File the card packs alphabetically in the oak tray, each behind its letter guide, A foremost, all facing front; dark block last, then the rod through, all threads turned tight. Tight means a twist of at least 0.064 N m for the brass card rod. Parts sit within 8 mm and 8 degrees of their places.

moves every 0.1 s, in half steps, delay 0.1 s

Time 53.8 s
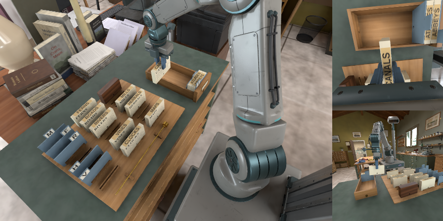C554 R499637413503600507585501447020e545535351

R599528528501502499500
R595526527
R588524525501500499500
R569518519
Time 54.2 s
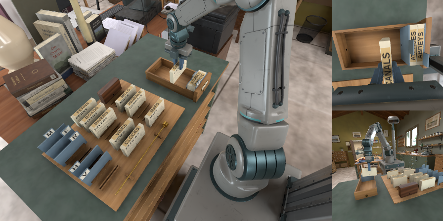C554 R519643420504600508584501446020e553535352

R546512512501500499500
R521506505
R507502502
hold
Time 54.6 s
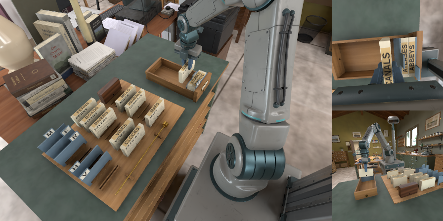C554 R527645422504600509585501447020e557536353

hold
R497508497
R495520494
R495526491
